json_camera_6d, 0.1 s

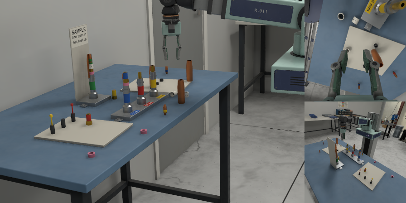R 78 -179 1931, 5 96 29, -100 5 -1, 35. Camera 1388, -5 -95 -29
{"arm": {"position": [0.078, -0.179, 1.931], "rotation": [0.022, 0.287, -0.958, -0.999, 0.050, -0.008], "gripper": 0.035}}

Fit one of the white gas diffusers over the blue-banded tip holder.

{"arm": {"position": [0.107, -0.153, 1.983], "rotation": [0.130, 0.287, -0.949, -0.990, 0.085, -0.109], "gripper": 0.035}}
